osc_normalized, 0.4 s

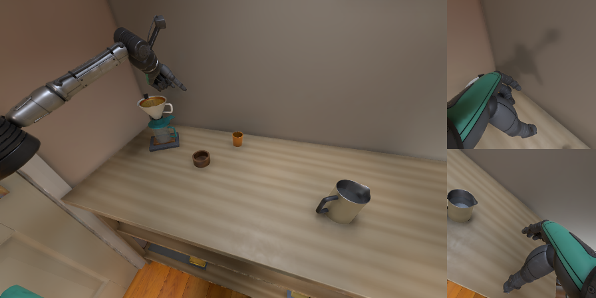R 364 -432 231, 0 0 -100, 100 0 0, 96, tips 15 -12 123, 21 106 124, 4 106 125, -13 107 122, -28 104 102. L 698 366 273, 47 -43 -78, -55 -83 13, 52, tips 15 -1 124, 15 -92 126, 6 -43 74, -10 -40 66, -21 -39 59. Base. Head 15 33. Camera 144 24 480, 73 23 -64, 26 -96 -4

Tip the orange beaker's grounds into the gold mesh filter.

[0.000, 0.000, 0.000, 0.000, 0.000, 0.000, -1.00, 0.000, 0.000, 0.000, 0.000, 0.000, 0.000, 0.000, 0.000, 0.000, 0.000, 0.000, 0.000, 0.000, 0.000, 0.000, 0.038, -0.462, -0.290, -0.076, -0.202, -0.118, -0.08, 0.000, 0.000, 0.000, 0.000, 0.000, 0.000, 0.000, 0.000, 0.000, 0.000, 0.000, 0.000, 0.000, 0.000, 0.000, 0.000, 0.000, 0.000, 0.000, 0.000]
